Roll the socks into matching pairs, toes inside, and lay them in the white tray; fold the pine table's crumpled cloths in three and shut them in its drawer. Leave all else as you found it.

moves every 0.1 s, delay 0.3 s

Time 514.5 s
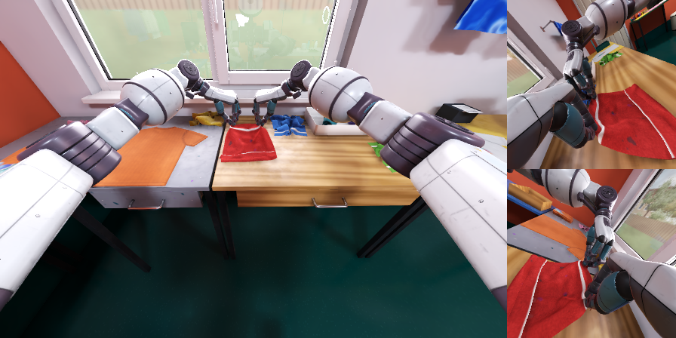C542 R506587432481598506407480531000t521548654i530563655m506561655e588550322 L477587431520598505404520479000t515450651i527440654m505439653e404554323 E500542

R507465490e515482496 L506465492e495483499
R506465492e511483497 L505465492e496482499
R504466494e507484498 L504464494e499482500
R503465495500500500500e504483499 L502465495e499482500
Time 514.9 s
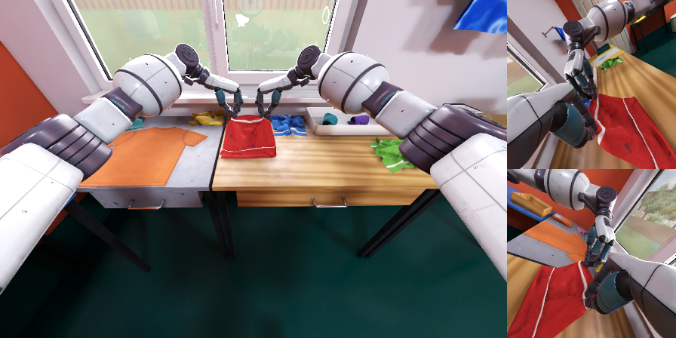C542 R510573427480598507407479531000t521548654i530563655m506561655e595544320 L480573427520598505404520479000t515450651i527440654m505439654e401549322 E500542

R501465496e502483498 L500464496
R500465496501500500500e502482498 L500464496501500500500
R500464496502501500500 L500464496502500500500
R500463496503501499500 L500464497503499500500
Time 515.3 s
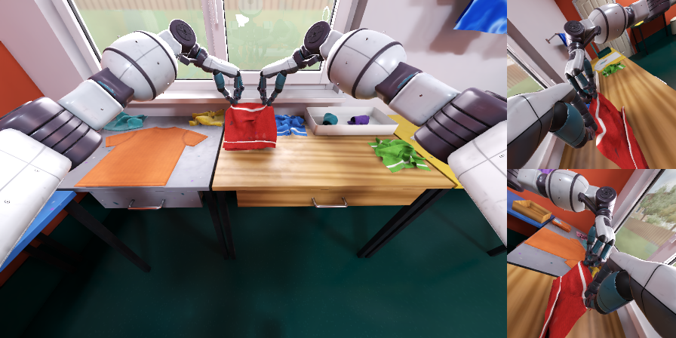C542 R511559425480598507407479531000t521548654i530563655m506561655e597537319 L481558425520598505404520479000t515450651i527440654m505439654e400541323 E500542

R501463497503501499500 L500464497503499501500
R500464498503500499500 L499464497503499501500
R500466498503500499500e500481497 L500465498504499501500
R499470498503501499500e500481498 L499470498504499501500
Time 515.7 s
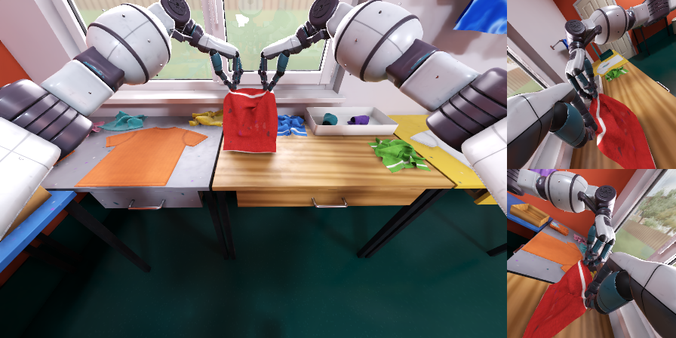C542 R511544424482598511407479531000t521548654i530563655m506561655e598529319 L481543424519598509404521479000t515450651i527440654m505439654e400534323 E500542

R500476499503501499500e501487497 L499476499
R500483500e499491498 L499483499502500500500
R500492501501500500500 L500492501
L500498501
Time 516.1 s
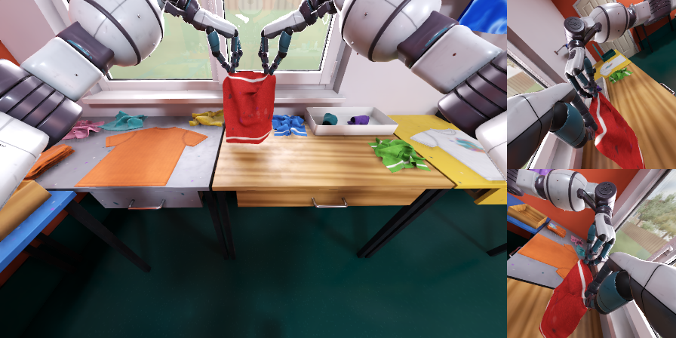C542 R511531423483597515407479531000t521548654i530563655m506561655e597522318 L480530423518597514404520479000t515450651i527440654m505439654e400528322 E500542

R500501500
R500500500
hold
hold
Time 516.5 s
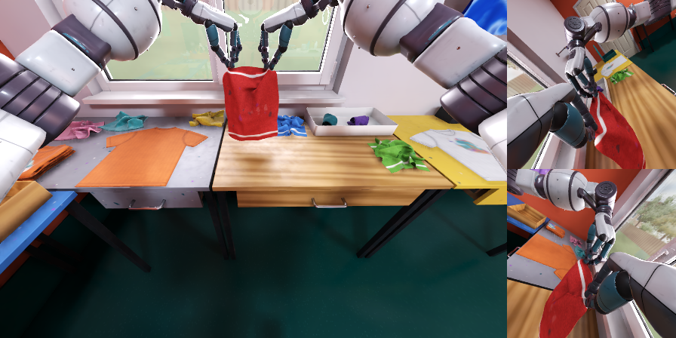C542 R511530423483597516407479531000t521548654i530563655m506561655e597522318 L480529423518597515404521479000t515450651i527440654m505439654e400527322 E500542

hold
hold
hold
hold
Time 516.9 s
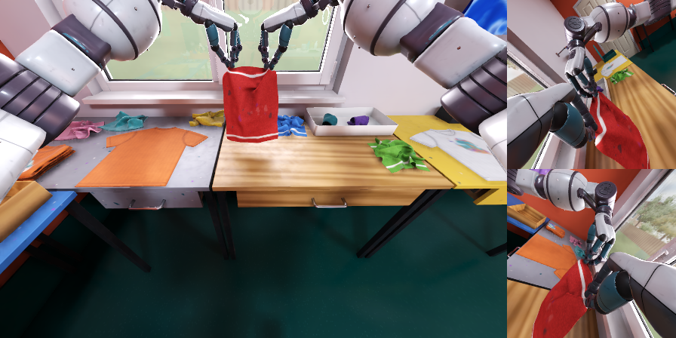C542 R511529423483597516407479531000t521548654i530563655m506561655e597522318 L480529423518597515404521479000t515450651i527440654m505439654e400527322 E500542

hold
R500502505 L500502505
R500505510499500500500 L500505510499500500500
R500510515498500501500 L500509515498500500500
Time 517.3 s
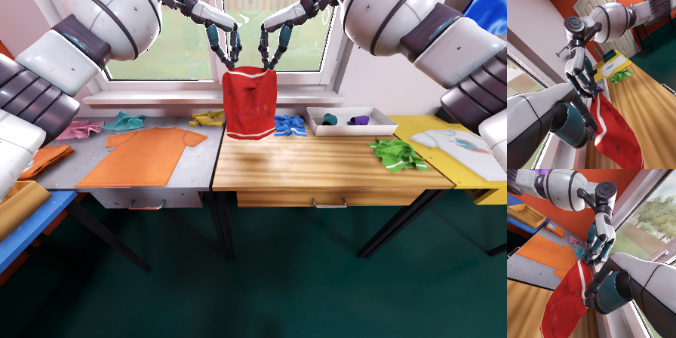C542 R511529423483597516407479531000t521548654i530563655m506561655e597522318 L480529423518597515404521479000t515450651i527440654m505439654e400527322 E500542

R501512516498499501500 L500512516497501500500
R500514510 L500514510
R500514501499500500500 L501514501
R500514491 L500514491e483510495
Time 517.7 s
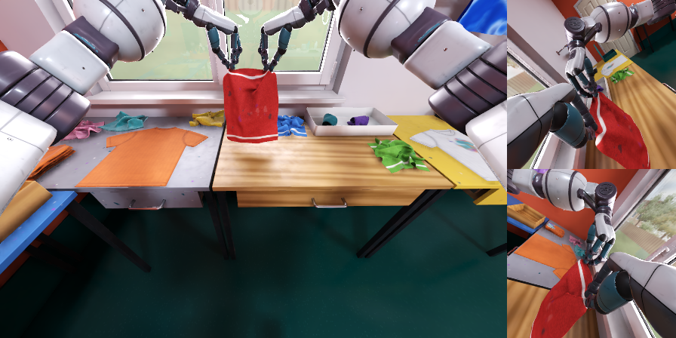C542 R511533428482597514407479531000t521548654i530563655m506561655e591523321 L480532428518598512404521479000t515450651i527440654m505439654e406527325 E500542

R500513484e522509492 L500513484
R501515480 L499515479
R500514477 L500515477
R500516475 L500516475
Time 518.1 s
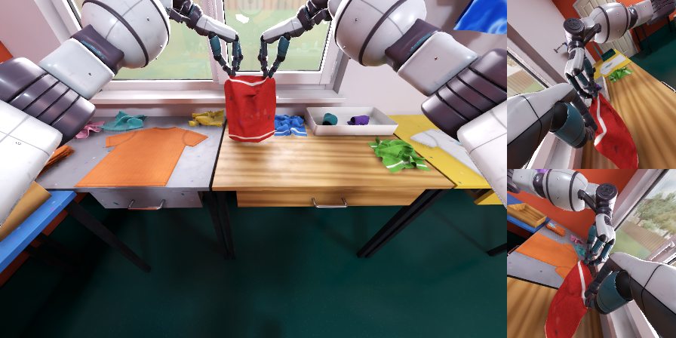C542 R511538426482598513407479531000t521548654i530563655m506561655e595526320 L480537426518598512404520479000t515450651i527440654m505439654e402530323 E500542

R500515475 L500516475
R501515477 L500516477
R500515479e520507489 L500516479
R500517481 L500516481
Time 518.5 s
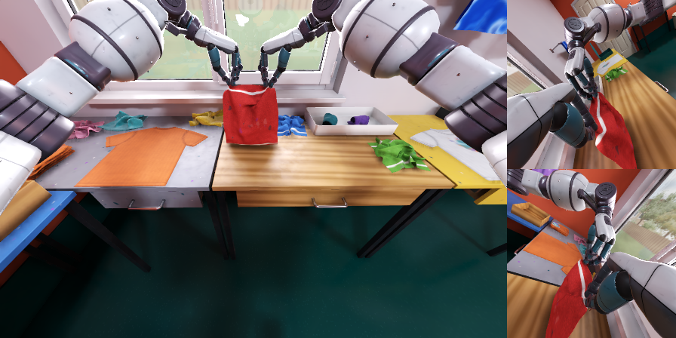C542 R511545416483598513407479531000t521548654i530563655m506561655e606531315 L480544416518598512404520479000t515450651i527440654m505439654e390537319 E500542

R500517482 L500517482
R500517482 L500517483e484511489
R500516482500500500500 L500517482e484509489
R500517482 L500517482e485510489
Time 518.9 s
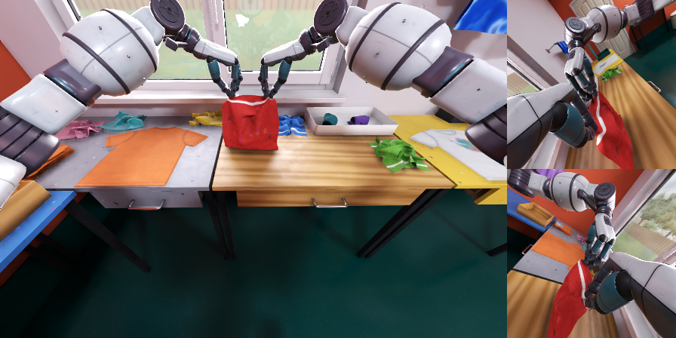C542 R511551408482598513407479531000t521548654i530563655m506561655e612533311 L480550408518598512404520479000t515450651i527440654m505439654e384542315 E500542

R500517482 L500517482e486510490
R500518483 L500518483e487510490
R500518483 L500518482e487511489
R500517482 L500517482e487510489
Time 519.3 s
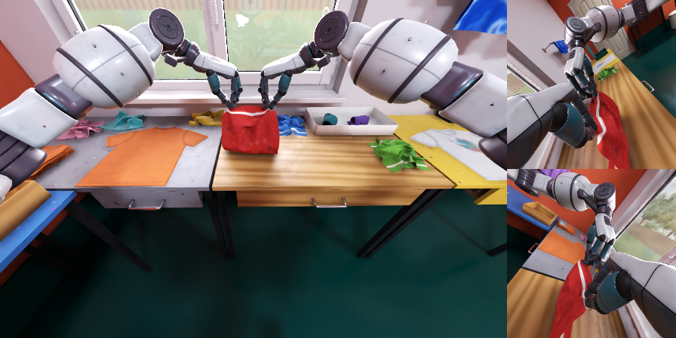C542 R511559400482598514407479531000t521548654i530563655m506561655e620538306 L480558400518598512404520479000t515450651i527440654m505439654e376547310 E500542

R501517482 L500517482e487508489
R500517482 L500517483
R500517482 L501517483
R500518482 L500519482
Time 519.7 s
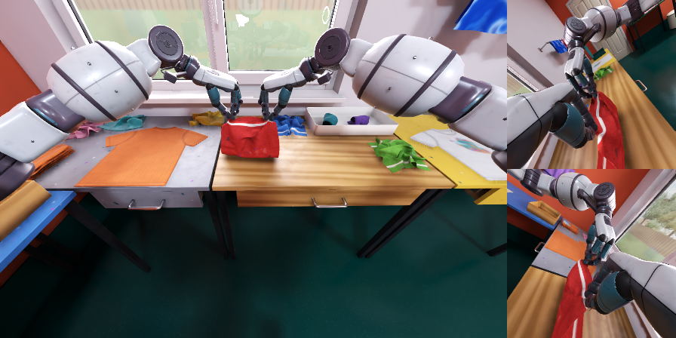C542 R511566393482598513407479531000t521548654i530563655m506561655e625541302 L480566392518598512404520479000t515450651i527440654m505439654e371551305 E500542

R500517483 L500517482499500499500
R500517482498499501500e510504491 L500517482
R500517482e509505491 L500517482498500500500
R501517483498500501500e509506491 L500517482498501500500
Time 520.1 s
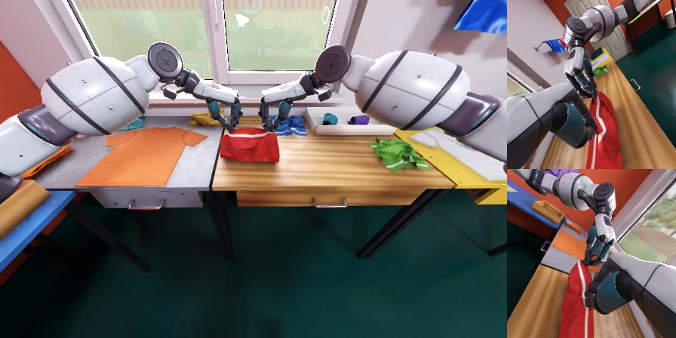C542 R511573385482598513407479531000t521548654i530563655m506561655e629545298 L480573385519598512404521479000t515450651i527440654m505439654e366555301 E500542

R500517482498500501500 L500517482498501499500
R500517482498499500500 L500518482497501499500
R500517483498499500500 L500516483
R500516484497499501500 L500516484497501500500
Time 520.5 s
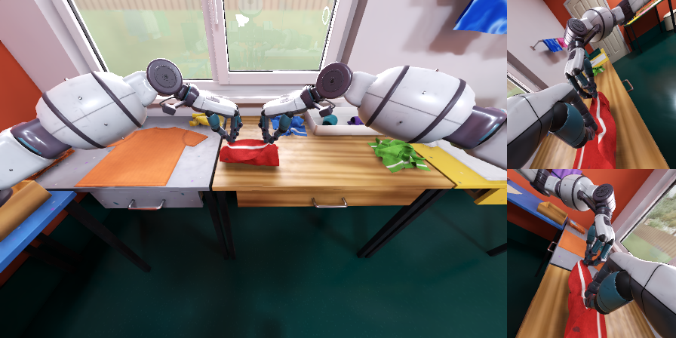C542 R511581377481598511408478531000t521548654i530563655m506561655e633547294 L480580377519598509404521479000t515450651i527440654m505439654e362558297 E500542

R500514486 L500514486
R500511489498500501500 L501511489498500499500e495502494
R500508492 L500508492
R500503495 L500503496499500500500
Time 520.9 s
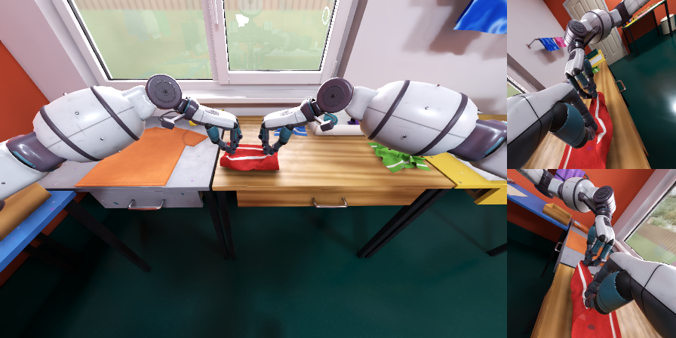C542 R511587371480598508407479531000t521548654i530563655m506561655e636550291 L480587370520598506404520479000t515450651i527440654m505439654e359561293 E500542

R500501498
hold
hold
hold
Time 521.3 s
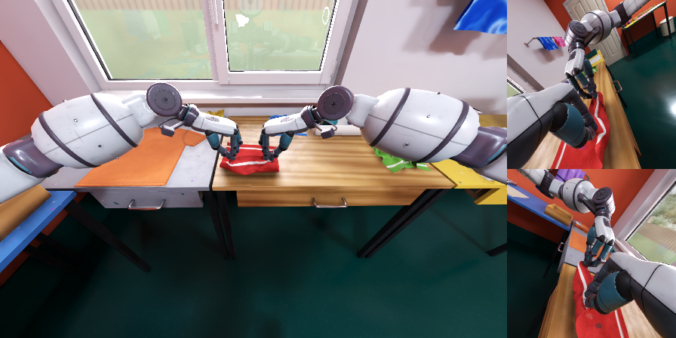C542 R511589368480598507407479531000t521548654i530563655m506561655e637551290 L480589368520598505404520479000t515450651i527440654m505439654e358561292 E500542

R500501499 L499501496
R499502498 L499503492
R499504497 L498505488
R499506496 L498506487
R499509495 L499508488
